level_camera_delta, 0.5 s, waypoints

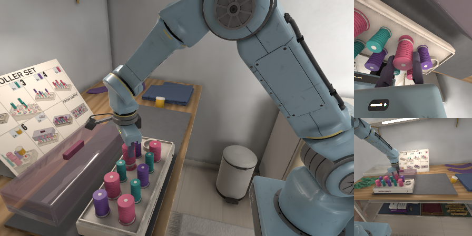R -125 390 500, -1 100 2, -48 -2 87, 37. Base. Camera 523, 4 50 87, 100 -7 0

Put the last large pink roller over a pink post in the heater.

R500518500500500500491
